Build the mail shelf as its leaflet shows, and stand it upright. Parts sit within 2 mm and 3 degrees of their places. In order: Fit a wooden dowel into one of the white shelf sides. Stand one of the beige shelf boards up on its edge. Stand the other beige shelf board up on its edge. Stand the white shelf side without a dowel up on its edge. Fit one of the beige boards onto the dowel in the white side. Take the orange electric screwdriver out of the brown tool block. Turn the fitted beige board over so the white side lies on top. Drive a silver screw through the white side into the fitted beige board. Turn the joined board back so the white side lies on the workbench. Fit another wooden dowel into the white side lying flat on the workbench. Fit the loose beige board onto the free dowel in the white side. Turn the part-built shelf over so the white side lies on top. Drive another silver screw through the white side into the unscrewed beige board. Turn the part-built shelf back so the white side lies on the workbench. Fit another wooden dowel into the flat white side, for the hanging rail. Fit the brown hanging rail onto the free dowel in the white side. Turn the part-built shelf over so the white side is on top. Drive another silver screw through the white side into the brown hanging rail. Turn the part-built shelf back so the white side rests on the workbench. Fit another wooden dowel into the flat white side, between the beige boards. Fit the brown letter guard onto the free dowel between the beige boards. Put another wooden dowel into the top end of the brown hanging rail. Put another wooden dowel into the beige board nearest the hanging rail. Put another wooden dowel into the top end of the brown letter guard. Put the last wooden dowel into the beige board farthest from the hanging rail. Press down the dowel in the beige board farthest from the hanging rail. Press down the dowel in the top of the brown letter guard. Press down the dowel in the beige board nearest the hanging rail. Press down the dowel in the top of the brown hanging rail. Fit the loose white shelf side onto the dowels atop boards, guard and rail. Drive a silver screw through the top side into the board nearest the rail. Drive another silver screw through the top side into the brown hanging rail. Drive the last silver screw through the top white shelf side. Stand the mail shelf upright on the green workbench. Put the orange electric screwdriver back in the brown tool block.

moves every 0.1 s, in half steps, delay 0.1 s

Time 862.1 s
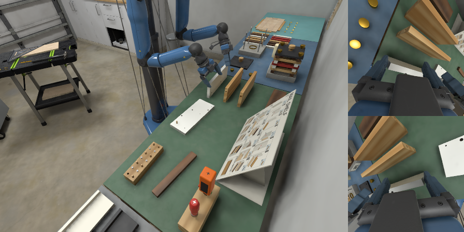C545 R554663485552586499431541441094e450631507 L584663527519585451469458415094e509631600

R489494487 L508494514
R492496490 L507496511
hold
hold
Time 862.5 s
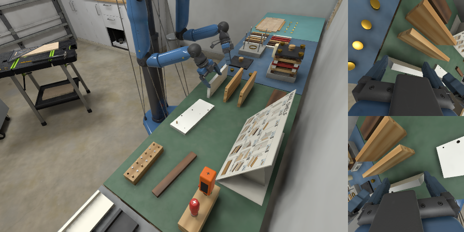C545 R553662483553585501431543442094e449631508 L585662529518585450469457415094e509631599

R500500500 L500500500
hold
R498494499 L500494500
R498472492500498500500 L504472500503504499500
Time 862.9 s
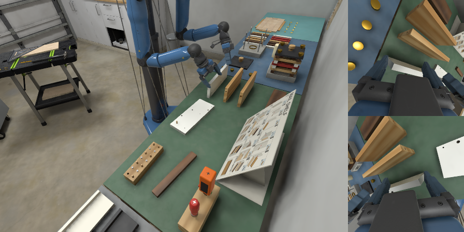C545 R553662483553585501431543442094e449631508 L586662529518585450470457415094e509631599

R501452482496492502500 L511454497506512497500
R516456461487476506500 L524468479514530487500
R533470440479458513472 L535494460522548483460
R540478428475450515500 L538508451524558482460
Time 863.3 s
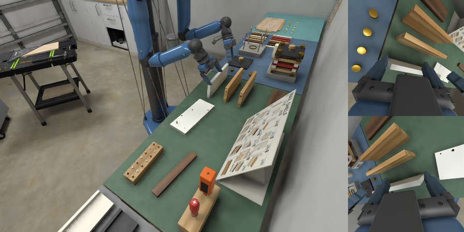C545 R554654478551586502436539434094e455632505 L588655528516587453458463417094e515632595

R541480426476446514500 L536510447527560481460
R538478427478446515500 L532510445526558483460
R533476427478446515500 L528508444524560486500
R532474429479444516500 L522508443522562490500
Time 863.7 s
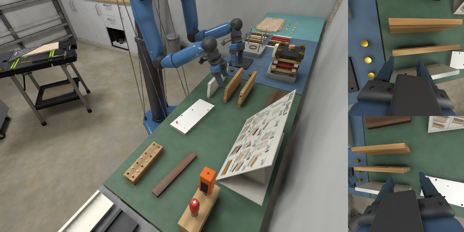C545 R563649462540592504465519408066e476629494 L596657516510593465421486440055e531630583

R532474429480444514500 L521506440523562493500
R532474429482444515500 L517504438522562494500
R531474428484444516500 L514502436518562497500
R531470428485442514500 L512500435517564498500
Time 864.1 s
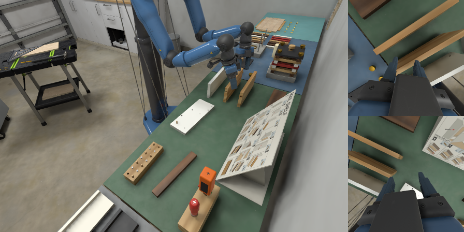C545 R570644446527596505507503400066e493620482 L601659503502598479402499483044e544624568

R529468427486442515500 L510500436516564500500
R528468428487442514500 L510504439515564497500
R528466428487442514500 L510508443513562494500
R525466429487444514500 L509510457511548493500
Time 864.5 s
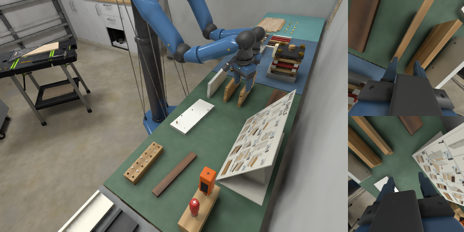C545 R577637429514599504550497413066e508607470 L604660488496600493405498532044e554613552

R523468432488446512500 L507510472508534493500
R518474450490458508500 L504506486503518495500
R513480466493470508500
R506490482495484504500 L499498502500500500500
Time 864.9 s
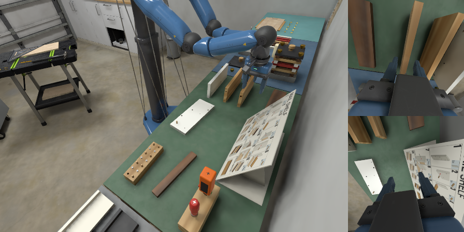C545 R582631416504600500577497437066e517591461 L605662481499600500417499556044e557606544

hold
hold
hold
L498530499498500499500
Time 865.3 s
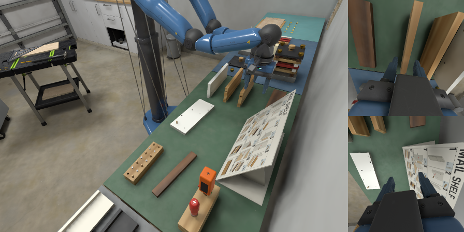C545 R583629413502600498584498445066e519588460 L605662481500600500418499557044e557606544

L497560501
L497576501
L500576500
L500560500
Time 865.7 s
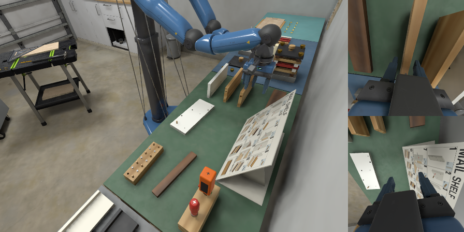C545 R583629413502600498583497445066e519588460 L605671481500600500418500557044e556607544

L500540500
L500518500
L500504500
R499498502
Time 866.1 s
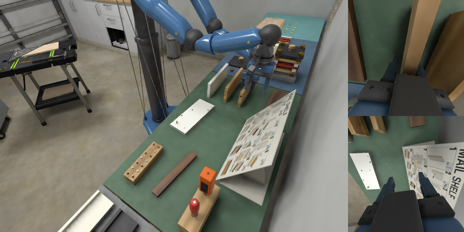C545 R583629413502600498583498445066e519588460 L605683481500600500418500557044e558605542

L500498500500500500460
L499500502500500500460
L499500502500500500460
L500500500500500500465
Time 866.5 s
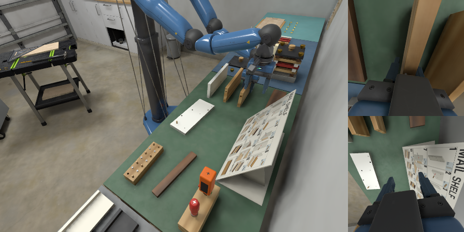C545 R583629413502600498583498445066e519588460 L605683481500600500418500557028e558605542

hold
L500498500
hold
hold
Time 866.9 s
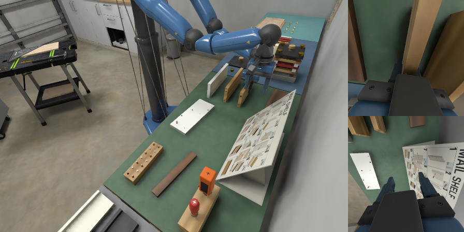C545 R583629413502600498583498445066e519588460 L605683481500600500418500557022e558605542

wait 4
L500496500
hold
hold
L499472502501502494500
L498446503502508485500
L499440509508516467500
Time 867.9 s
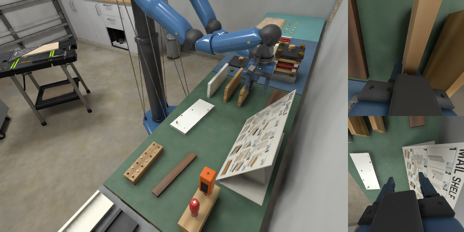C545 R583629413502600498583498445066e519588460 L605679481503600500419503558022e556606543

L502446513511520449500
L503442515509518441500
L503434515505516436500
L501426514503516435500
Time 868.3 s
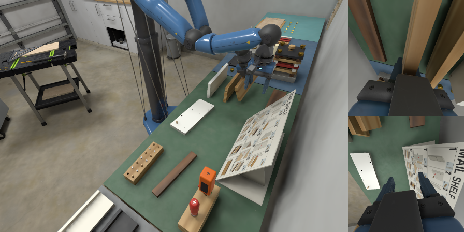C545 R583629413502600498583498445066e519588460 L606666484541591503433528569022e544616550

L495418516502520437500
L484412519501526438500
L472410523502530441500
L462414529507534444500
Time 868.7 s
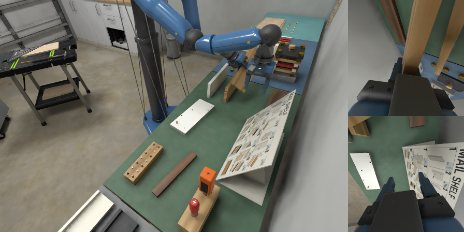C545 R583629413502600498583498445066e519588460 L604648488579561493466552579022e530625563

L453418533512538447500
L444426537518540450500
L437436540522542455500
L432446541526540455500
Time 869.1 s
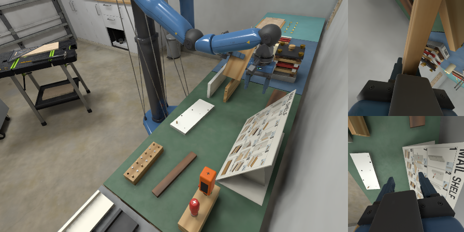C545 R583629413502600498583498445066e519588460 L594632494591533475506549587022e520631584

L431454543527538458500
L440466535522530466500
L456478523515522474500
L478490510508512486500
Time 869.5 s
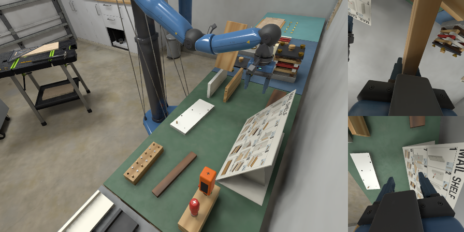C545 R583629413502600498583498445066e519588460 L579622503588512454543525587022e516630608

hold
L501500498
hold
hold
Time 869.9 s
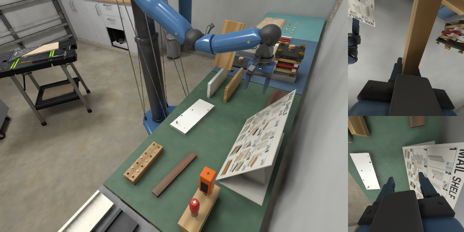C545 R583629413502600498583498445066e519588460 L577620504586508449549519585022e515630612

hold
L499500502
L499500502
L499500502
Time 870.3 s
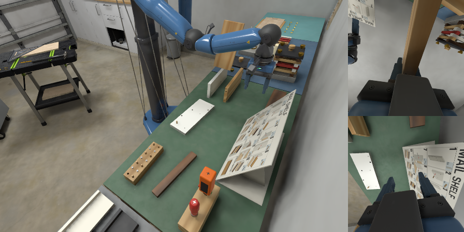C545 R583629413502600498583498445066e519588460 L577621505586508450548519585022e515630612

hold
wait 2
B500497500
B501490500
B501482500
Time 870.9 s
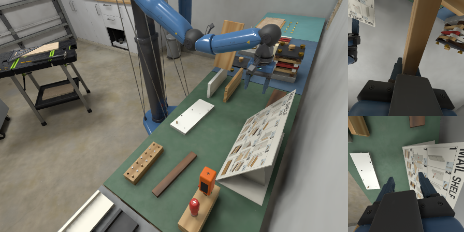C545 R583629413502600498583498445066e519588459 L576621504586508449548519585022e515630612

B501474500
B501467501
B501461501
B501456501
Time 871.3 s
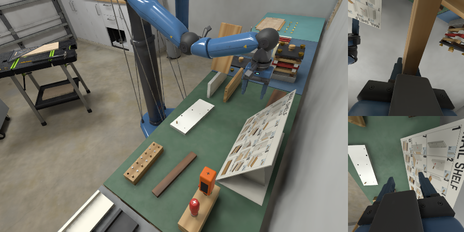C545 R577629402502600498584498445066e513588450 L570621494586508450548519585022e509630603

B501452500
B501448501
B502444501
B502442501
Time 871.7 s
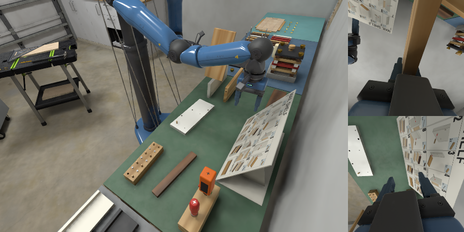C545 R564629384502600498584498445066e501588433 L557621476586508450548519586022e497630585

B502440501
B502439501
B502439501
B501441501
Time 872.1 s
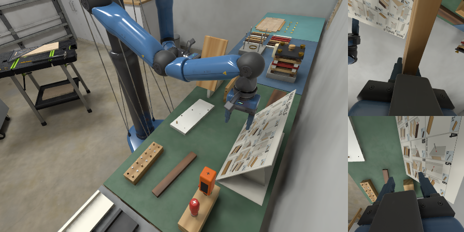C545 R552629364502600498584498445066e487588410 L545621456586508450548519586022e483630563

B501443501
B501446500
B502449500
B502454501
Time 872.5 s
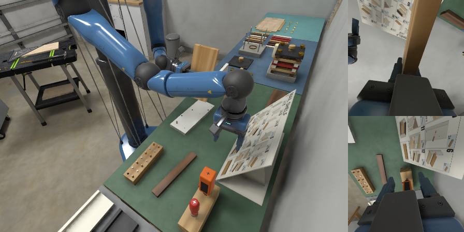C545 R536629340502600498584498446066e473588389 L529621432586508450548519586022e468630542

B501459501
B501465500
B501472500
B501479501
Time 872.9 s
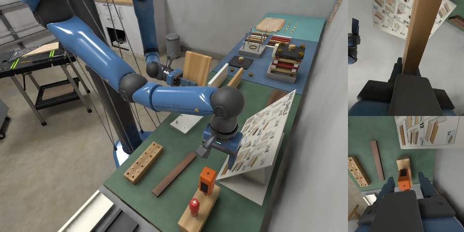C545 R527630325502600498584498446066e463588373 L519621417586508450547519586022e458630526

B500485501
B500493500
hold
hold
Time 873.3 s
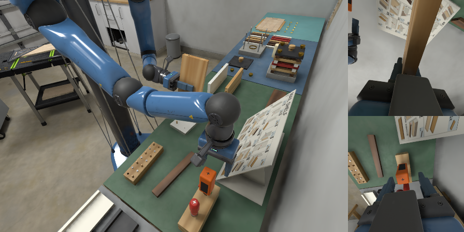C545 R524629321502600498584498446066e460588367 L517621412587508451547519586022e454630520

hold
hold
hold
R495502497
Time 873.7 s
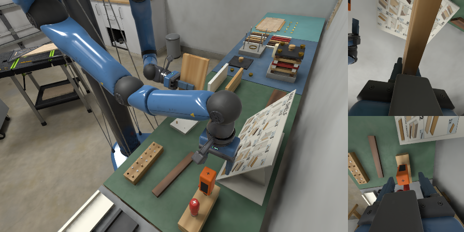C545 R525629322502600498584498446066e460588367 L517621414586508450547519586022e455630520

R485506494502502501500
R477512489
R477512489503502502500
R479510492
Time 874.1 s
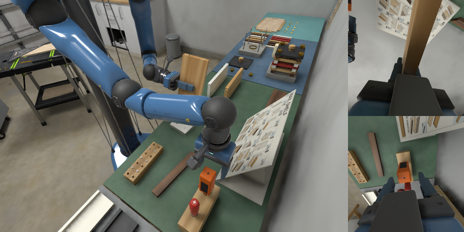C545 R521631319501600499583499445066e458590367 L517621413586508450547519586022e455630520

R487506495
hold
hold
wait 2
R499498502
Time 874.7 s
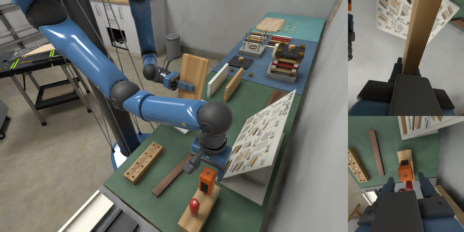C545 R519633318501600500583500445066e457591366 L517621413586508451547519586022e455630520

R499498502
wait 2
R501522503499502502500
R502546504
R501562503
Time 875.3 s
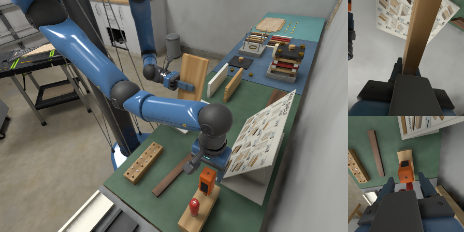C545 R519636319500600500583500444066e457591366 L517621413586508451547519586022e455630520

R500568500
R500566500
R500558500
R500544500
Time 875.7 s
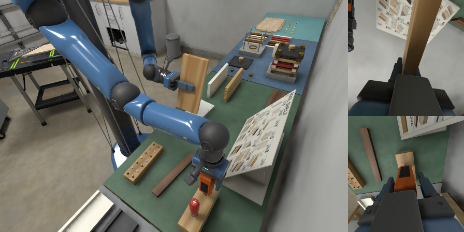C545 R519649319499600500583500444066e456593367 L517621413586508451547519586022e455630520

R499528502
R499514502
hold
hold
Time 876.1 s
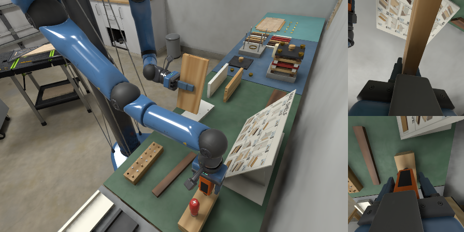C545 R519656319500600500583500444066e456594367 L517621413586508451547519586022e455630520

R498498499500500500460
R498498499500500500460
R500498500500500500460
hold
R500498500500500500460
